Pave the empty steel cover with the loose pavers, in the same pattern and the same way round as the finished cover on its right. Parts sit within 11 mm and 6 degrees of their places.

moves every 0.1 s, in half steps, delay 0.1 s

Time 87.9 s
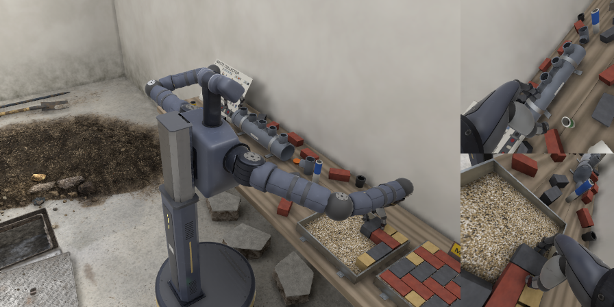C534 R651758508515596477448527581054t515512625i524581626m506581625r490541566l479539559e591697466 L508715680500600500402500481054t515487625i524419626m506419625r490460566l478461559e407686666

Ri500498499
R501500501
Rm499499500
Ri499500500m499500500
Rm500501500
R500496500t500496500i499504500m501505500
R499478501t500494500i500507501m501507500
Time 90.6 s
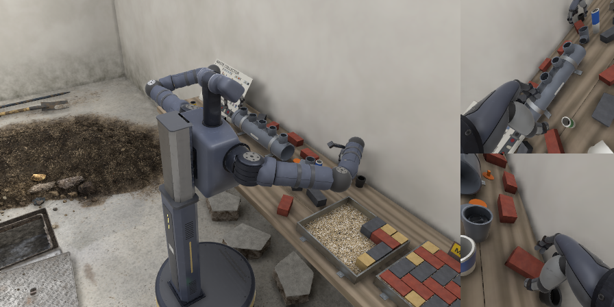C534 R641755599500600500523500597065t515506625i524587625m506587625r490541566l479539559e602700505 L508715680500600500402500481054t515487625i524419626m506419625r490460566l478461559e407686666

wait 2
R500500497
R500500500
hold
R500514500
R499538499500498500500
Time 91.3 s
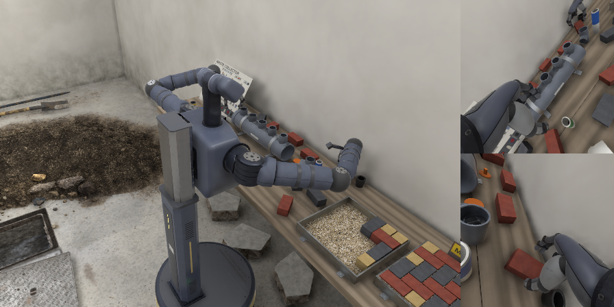C534 R641756600500600500524500597065t515506625i524587625m506587625r490541566l479539559e602701506 L508715680500600500402500481054t515487625i524419626m506419625r490460566l478461559e407686666

R499546499t500508500i500491500m500492500e497516503
R499534499t500512500i500487500m500488500 L500500500
R500518497t500511500i500488500m500488500
R500508497t500510500i500489500m500488500
Rt500506499i499498500m500498499
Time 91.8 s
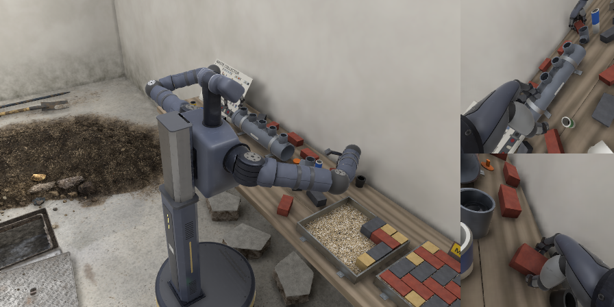C534 R641764600500600500523500597045t515515625i524576625m506576626r490541566l479539559e601704506 L508715680500600500402500481054t515487625i524419626m506419625r490460566l478461559e407686666

Rt502523495i498490498m500491497r500500498l500500498
Rt503540487i498482495m499484493r500500497l501500497
Rt504542485i498479494m499481493
Rt504544483i498475493m499477492r500500497l501501498
R501490499r500500497l500500498
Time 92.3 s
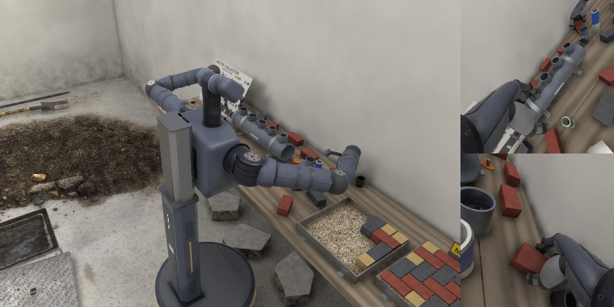C534 R641764600500600500523500597042t515518624i524575625m506575625r490541562l479540556e601704506 L507715680500600500402500481054t515487625i524419626m506419625r490460566l478461559e407686666

R501470499l500500498
R500442497501502499500r500500497l500500498
R498420493t504542484i497476494m499478492l500501498
R497416476500506500500t504541485i497477494m499479492r500501497l500501498
R499428450500514500500t504539486i497478494m499480493l500501498e500456446
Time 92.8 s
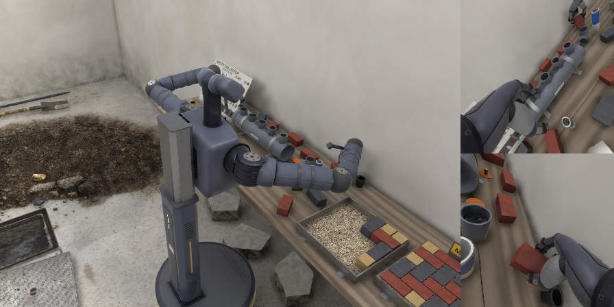C534 R641750597500600500525500597042t515518624i524575626m506575625r490541558l479541553e602697502 L508715680500600500402500481054t515487625i524419626m506419625r490460566l478461559e407686666

R499452424500522500500t504538487
R499476405500528500500t504537488i498479495r499501499l500501499 L500498497
R499494400500528500500m500481494r499501499
R499500400501528501500
R496500402500528503500
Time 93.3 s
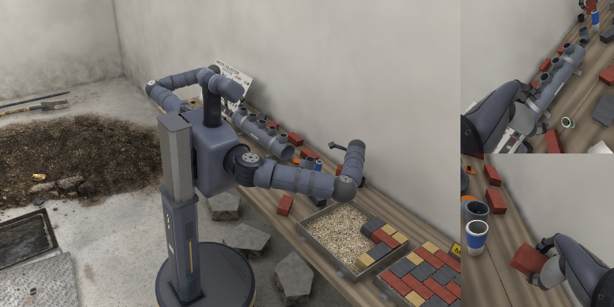C534 R641745573501600501548499588042t515518624i523575626m506575625r490542557l478542551e597693478 L508714680500600500402500481054t515487625i524419626m506419625r490460566l478461559e407686666

R498500401499530501500 L497500500
R498500401497530500500t502536489r500501499
R499500400500528500500
R499500400500528500500
R497500398499528501500i499480495m500482494 L500500500
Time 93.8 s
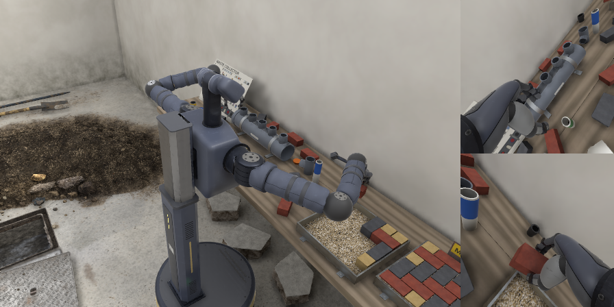C534 R640745546500600501570499572042t515517625i523574626m506574625r490543556l478542551e586692457 L508714680500600500402500481054t515487625i524419626m506419625r490460566l478461559e407686666

R498502404499528501500
R498506412500526500500
R498512431500520500500t503535489i497482495m499483494
R497516452500514500500
R500512473499508501500
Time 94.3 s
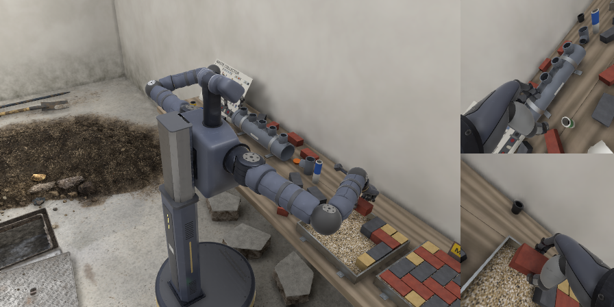C534 R640748525500600501583499555042t514517625i524574625m507575625r490543556l478542551e575692445 L508714680500600500402500481054t515487625i524419626m506419625r490460566l478461559e407686666

R501504490t504536489i498481495m499482494
Rt504537488i498480495
R499498499
hold
R499504499
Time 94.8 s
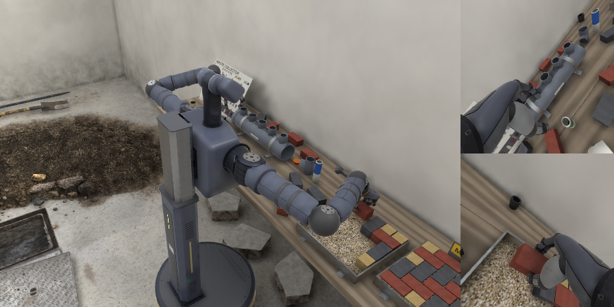C534 R640749523500600500584500554042t514517625i524574625m507575625r490543556l478542551e574692444 L508715680500600500402500481054t515487625i524419626m506419625r490460566l478461559e407686666

R499518501500502500500
R500532500
R500538497
R503536494
R503530494
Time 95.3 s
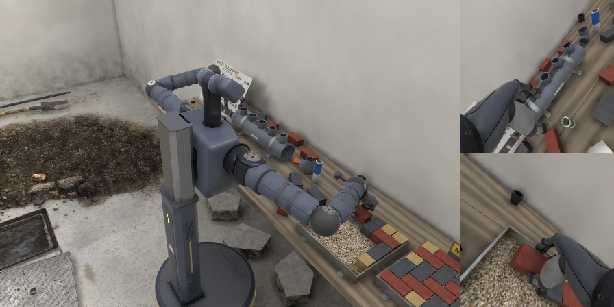C534 R640758523499600500584500554042t514517625i524574625m507575625r490543556l478542551e575693445 L508715680500600500402500481054t515487625i524419626m506419625r490460566l478461559e407686666

R501524496t502520496i499490498m499490497
R499514499t499500500i500499500m500499500
R500504500t500499500i500501500m500501500
Rt500498500i500503500m500503500
R499498499504500493500t500498500i500504500m500504500
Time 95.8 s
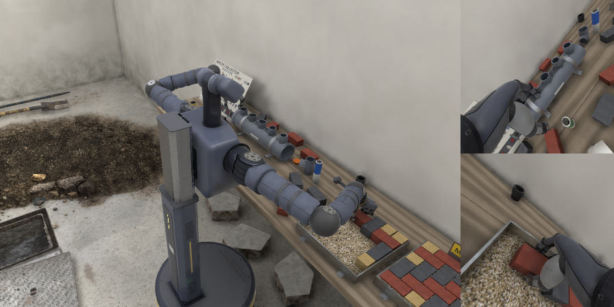C534 R641761522500600500584500554047t515514625i524576626m507576626r490543556l478542551e575693445 L507715680500600500402500481054t515487625i524419626m506419625r490460566l478461559e407686666

R499490499513500479500t500493499i500508500m500508500r500499502l500499501
R499484499518500471500t500495500i500505500m500505500r500498504l501498503
R499482499521498468500t500499500i500502500m500502500r500499503l501497504
R507488507516498477500t500502500i500499500m500499500r500499506l501499505
R521496516508498488500t500503500
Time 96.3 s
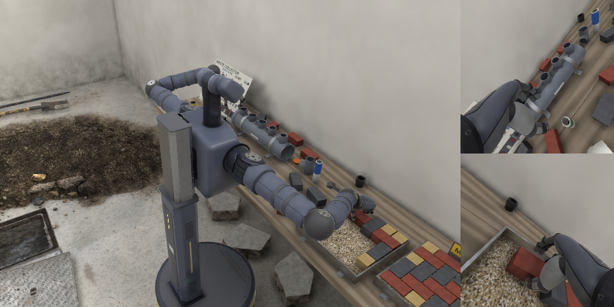C534 R642758523522597514581474552059t514508624i524582626m507582626r490541561l479539555e569692440 L507714680500600500402500481054t515487625i524419626m506419625r490460566l478461559e407686666

R529498521t501505500r500499504l500499503
R528500517r500500502l500500502
R519500512t501505500r500500502l500500502
Rt500505500
R501498501
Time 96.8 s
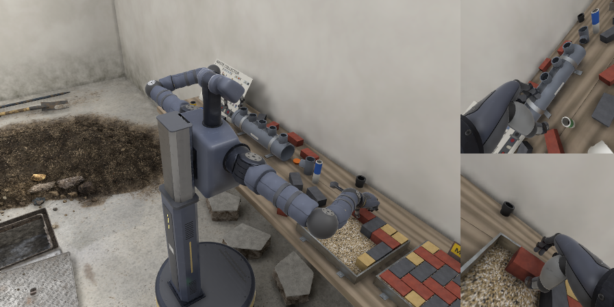C534 R647758527523596515580472553056t515511624i524582626m507582626r490540565l478539559e573693444 L507714680500600500402500481054t515487625i524419626m506419625r490460566l478461559e407686666

Rt500505500
hold
Rt500503500i500501500m500501500
R499484499t500497500i500506500m500506500
R497462497t501496500
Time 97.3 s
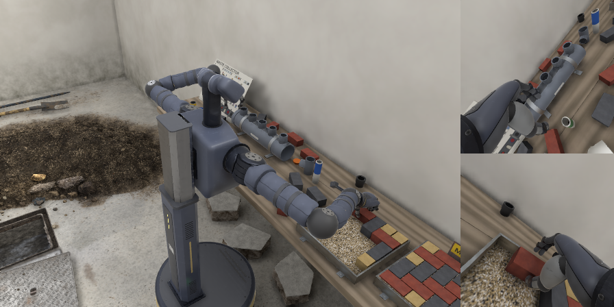C534 R647757527524596515580472552057t515512625i524583626m507583626r490540566l478539559e573693443 L508715680500600500402500481054t515487625i524419626m506419625r490460566l478461559e407686666

R491452516499500501500t501495500
R482458543497502503500t500497500
R477464573496502504500t500498500e539498532
R474470592496502507500e554498548
R470470602496500507500e558500561
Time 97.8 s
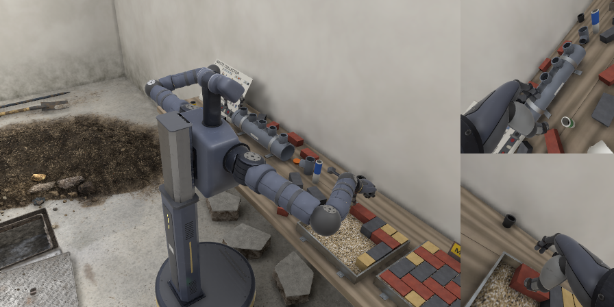C534 R642746541520597513582476552065t515507625i524587626m507587626r490540566l478539559e579692449 L508714680500600500402500481054t515487625i524419626m506419625r490460566l478461559e407685665

R469472601496500504500e559500569
R469472601496502504500e558496576
R469472601497502506500e555494585
R467472602496502507500e551492587
R467472602496502507500e547488594
